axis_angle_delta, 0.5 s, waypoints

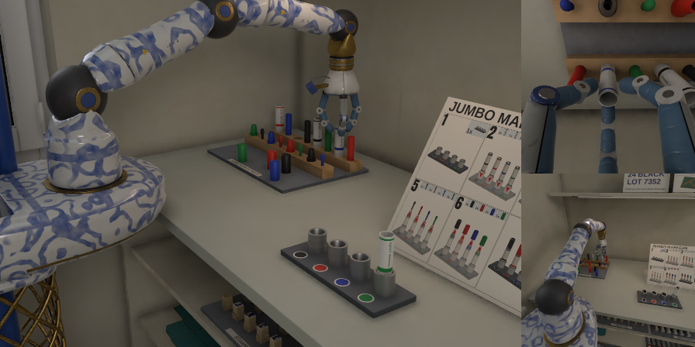R 701 -22 104, 2 1 -100, 53 85 2, 29, tips 0 -22 147, 20 12 146, -20 12 146. Base. Camera -291 -1138 522, 53 78 -34, 83 -56 -1

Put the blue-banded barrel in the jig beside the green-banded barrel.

position: 0.0 0.0 -0.2; rotation: -0.42 -0.88 0.23 0.1; gripper: 0.4; thumb: 0.0 1.0 0.0; index: -0.7 -0.4 0.0; middle: 0.7 -0.4 0.0
base: 0.0 0.0 0.0
